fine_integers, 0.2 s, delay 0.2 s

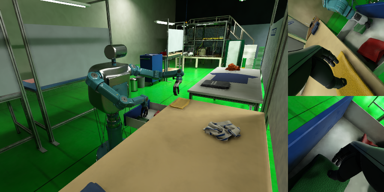R 275 159 691, -13 -36 -92, -3 93 -36, 26, tips 15 27 124, 21 67 125, 4 67 125. L 520 435 902, 17 0 -99, -3 100 0, 49, tips 15 -14 124, 21 -79 125, 4 -79 125. Base. Camera 1155 -978 1435, -57 75 -34, 81 59 -3
27522,15905,69110,94,-29581,5528,2574,1531,2653,12400,2112,6729,12507,382,6725,12507,51981,43508,90216,-415,29711,20,4935,1485,-1448,12429,2122,-7866,12490,396,-7899,12520,0,0,0

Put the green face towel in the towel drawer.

28293,16314,73511,116,-29854,4791,2553,1520,2627,12402,2115,6721,12509,383,6715,12510,51949,43504,90208,-415,29712,18,4933,1490,-1434,12429,2118,-7873,12487,399,-7905,12515,6,9,0
